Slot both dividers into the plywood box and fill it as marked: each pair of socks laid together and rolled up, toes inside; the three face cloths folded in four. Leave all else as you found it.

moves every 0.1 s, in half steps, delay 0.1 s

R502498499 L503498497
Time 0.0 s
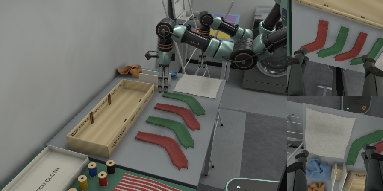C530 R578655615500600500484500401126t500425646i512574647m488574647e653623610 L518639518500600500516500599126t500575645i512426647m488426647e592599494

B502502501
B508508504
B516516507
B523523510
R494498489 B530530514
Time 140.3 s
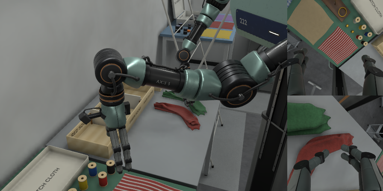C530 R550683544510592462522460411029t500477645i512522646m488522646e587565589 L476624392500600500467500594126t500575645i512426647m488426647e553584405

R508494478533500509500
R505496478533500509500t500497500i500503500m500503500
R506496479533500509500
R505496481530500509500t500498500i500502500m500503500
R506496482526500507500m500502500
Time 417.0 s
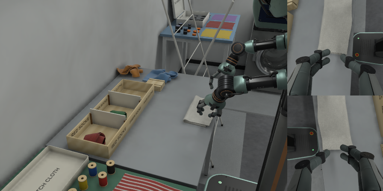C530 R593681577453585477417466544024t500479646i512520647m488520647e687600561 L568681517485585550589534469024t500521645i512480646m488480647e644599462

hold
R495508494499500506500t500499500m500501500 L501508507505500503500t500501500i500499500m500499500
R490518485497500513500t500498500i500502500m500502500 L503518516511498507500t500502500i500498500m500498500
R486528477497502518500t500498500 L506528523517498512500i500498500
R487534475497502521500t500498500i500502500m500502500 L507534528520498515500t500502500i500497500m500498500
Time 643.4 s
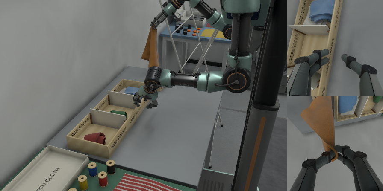C530 R512608629430572503468474409000t500493645i512506646m488507646e618612622 L495676530481585550592533478030t500524646i512477647m488477647e581614476

hold
B498500500
B489500498
B475500494
B460500491
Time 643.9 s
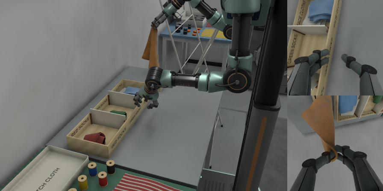C530 R514609629431572504468474409000t500493645i512506646m488507646e620612621 L497676530482585550592533478030t500524646i512477647m488477647e583614475

B450501489
B447501488
B453500489
B466500493
B482500496
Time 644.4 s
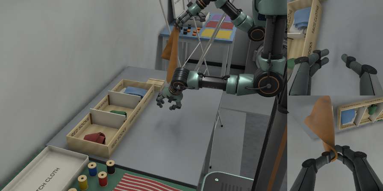C530 R546607623430571507464474410000t500493645i512506646m488507646e647612613 L524675525483584551590534474030t500524646i512477647m488477647e604614468

hold
hold
hold
hold
hold
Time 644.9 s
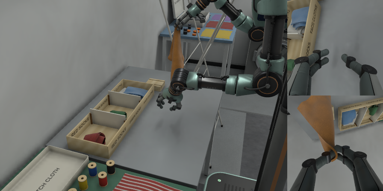C530 R544609624431572507464474411000t500493645i512506646m488507646e651612611 L523676526484585550591533474030t500524646i512477647m488477647e607614467

hold
hold
hold
hold
hold
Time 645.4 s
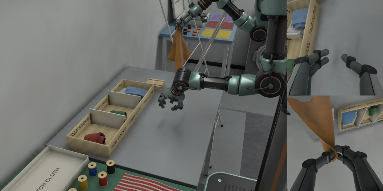C530 R546608623431572507464474411000t500493645i512506646m488507646e651612611 L524676525484585550591533474030t500524646i512477647m488477647e607614467

hold
hold
hold
hold
hold
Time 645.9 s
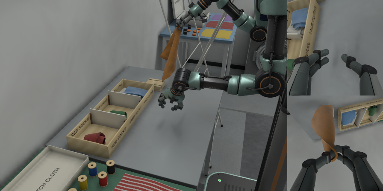C530 R546608623431572507464474411000t500493645i512506646m488507646e651612611 L525676525484585550591533474030t500524646i512477647m488477647e607614467

hold
hold
hold
hold
hold
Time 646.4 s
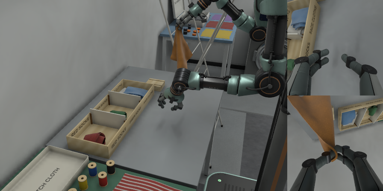C530 R546608623431572507464473411000t500493645i512506646m488507646e651612611 L524676525484585550591533474030t500524646i512477647m488477647e607614467

hold
hold
hold
hold
hold
